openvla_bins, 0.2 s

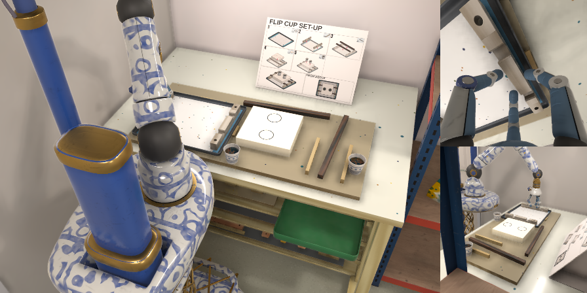R -232 -151 1573, 1 72 70, -15 -69 71, 43, tips 0 -29 147, 26 15 146, -25 15 146. Base. Camera 995, -4 -74 -67

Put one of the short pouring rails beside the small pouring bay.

134 119 120 128 129 129 78 128 128 128 128 128 128 128 128 128 128 128 128
